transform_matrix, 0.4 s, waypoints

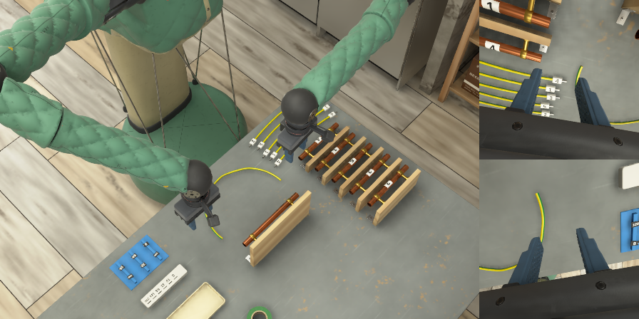R 639 -426 910, -1 0 -100, -1 -100 0, 44. L 685 -115 928, 0 1 -100, 8 -100 -1, 44. Base. Camera 1267 -848 2433, -38 35 -86, 71 71 -3
right matrix: 1.000 -0.010 -0.006 0.639 -0.010 -1.000 -0.003 -0.426 -0.006 0.003 -1.000 0.910; gripper: 0.044
left matrix: 0.997 0.076 -0.002 0.685 0.076 -0.997 0.006 -0.115 -0.002 -0.006 -1.000 0.928; gripper: 0.044
base: 0.000 0.000 0.000

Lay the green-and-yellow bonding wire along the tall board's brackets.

right matrix: 1.000 -0.019 -0.001 0.666 -0.019 -1.000 0.004 -0.402 -0.001 -0.004 -1.000 0.864
left matrix: 0.991 0.130 0.000 0.656 0.130 -0.991 0.002 -0.162 0.000 -0.002 -1.000 0.864
